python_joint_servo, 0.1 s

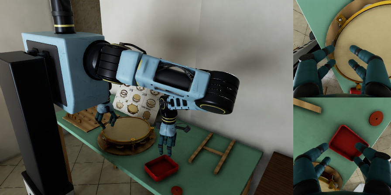R joints 69 67 -108 125 -121 65 43, 323 -242 112, 0 0 -100, -92 -39 0, 56, tips 19 -36 131, 19 36 131, -19 35 131, -19 -36 131. L joints 37 50 -82 129 -137 84 62, 276 137 105, 1 -1 -100, 96 -28 1, 31, tips 19 23 131, 19 -24 131, -19 -23 131, -19 23 131. Torso joints 861. Base. Camera -268 -658 651, 68 62 -38, 67 -74 0
right.servo_j([1.197, 1.174, -1.883, 2.180, -2.103, 1.142, 0.747])
right.gripper.move(0.056)
right.move_thumb(0.019, -0.036, 0.131)
right.move_index(0.019, 0.036, 0.131)
right.move_middle(-0.019, 0.035, 0.131)
right.move_ring(-0.019, -0.036, 0.131)
left.servo_j([0.651, 0.881, -1.435, 2.245, -2.390, 1.463, 1.077])
left.gripper.move(0.031)
left.move_thumb(0.019, 0.023, 0.131)
left.move_index(0.019, -0.024, 0.131)
left.move_middle(-0.019, -0.023, 0.131)
left.move_ring(-0.019, 0.023, 0.131)
torso.move(0.861)
base.move(0.000, 0.000, 0.000)

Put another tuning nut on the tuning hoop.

right.servo_j([1.198, 1.174, -1.883, 2.180, -2.104, 1.143, 0.748])
right.gripper.move(0.055)
right.move_middle(-0.019, 0.036, 0.131)
left.servo_j([0.625, 1.165, -1.411, 2.318, -2.340, 1.308, 0.938])
left.move_index(0.019, -0.024, 0.130)
